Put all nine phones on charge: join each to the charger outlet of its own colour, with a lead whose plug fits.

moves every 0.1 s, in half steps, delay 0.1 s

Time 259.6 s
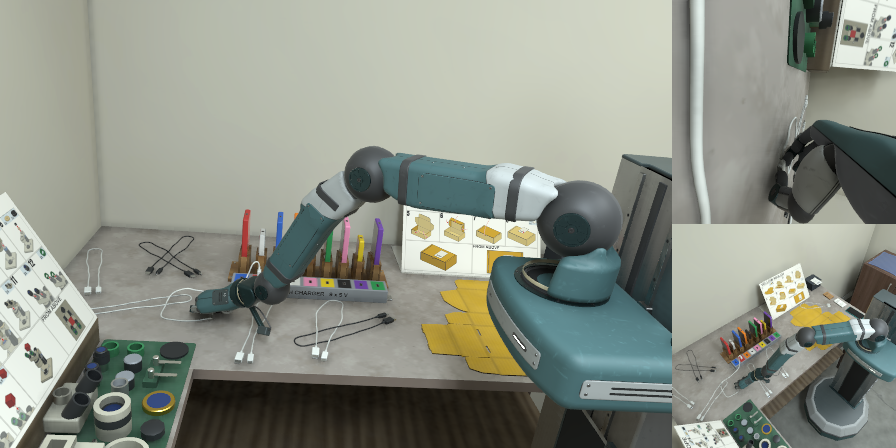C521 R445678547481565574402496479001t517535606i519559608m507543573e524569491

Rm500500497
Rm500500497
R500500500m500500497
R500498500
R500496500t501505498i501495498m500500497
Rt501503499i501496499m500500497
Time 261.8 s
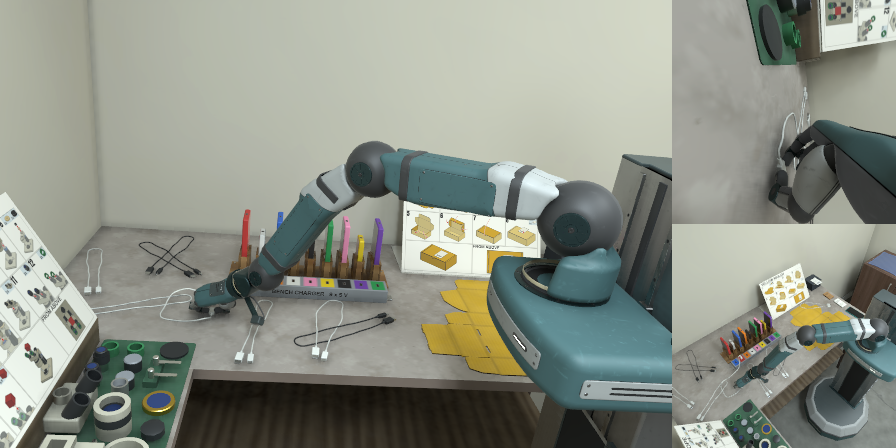C521 R445678547490578561401496490002t517535606i519559608m507545563e525567491

Rt502515492i502486492
R502504499502498499500t502516491i502485491
R502504499508494500500t502515492i502486492
R501504498515490500500t502512494i501488493
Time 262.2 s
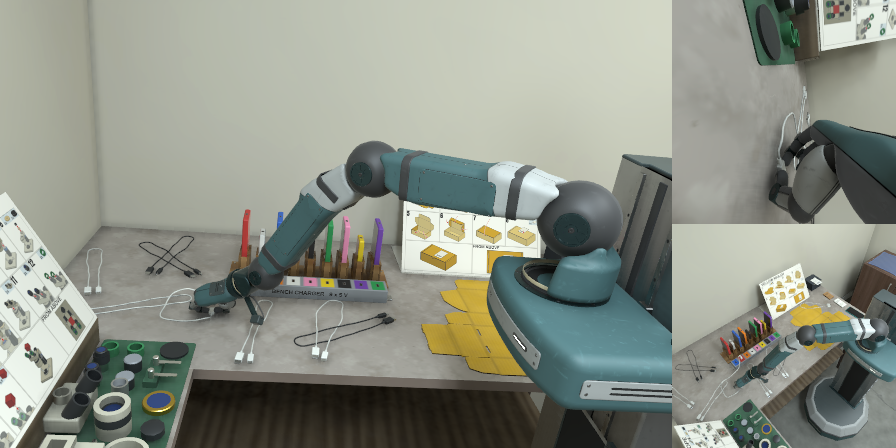C521 R445678547490579561401495490002t517535606i520559608m507545563e525567491

R501506498521488502500t502510495i501489494
R501506498526486503500t502509496i500490495
R502504499526486505500i501491496
R502504499524490503500t501508496
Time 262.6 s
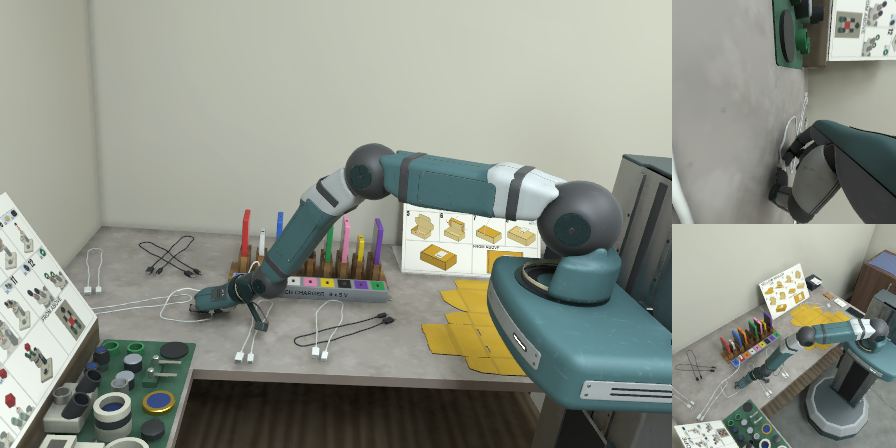C521 R445678547484569571402496481002t517535606i519558608m507545563e524568491

R502504499515494502500i501492496
Rt501507497
Ri501493496
hold
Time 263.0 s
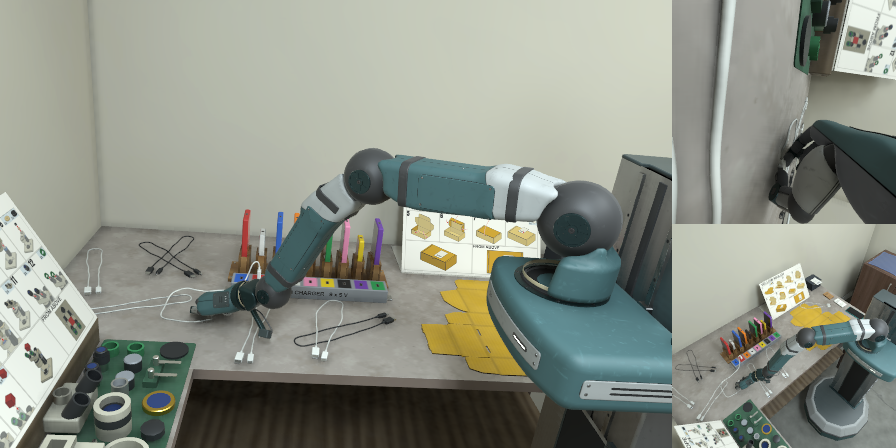C521 R445678547479560577403496476002t517535606i518559608m507545563e524570491

Rt502509496i502490495
Rt503517490i504483489m500499501
Rt504525483i506476482
R501496502500500500500t504526482i506475481
R501484502496502499500m500500499
R498460501489506497500t504525483i506476482m500501499
R500444500480510497500t504522486i505479485m500501498
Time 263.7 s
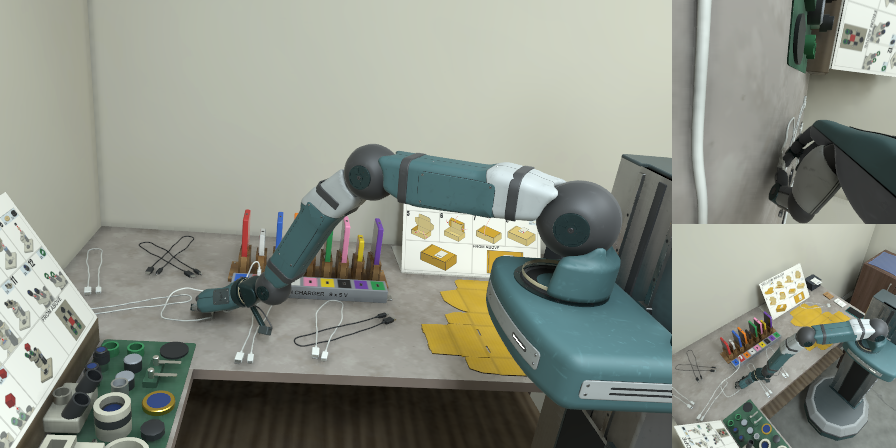C521 R445675547480563575403496477001t517535606i518558609m507544564e524568491

R501444502475514501500t503518489i504483488m500501498
R500454506472518504500t502514492i503486491m500501498
R504458513471522507500t502513492i503487492m500500499
R508460521473524506500t501513492
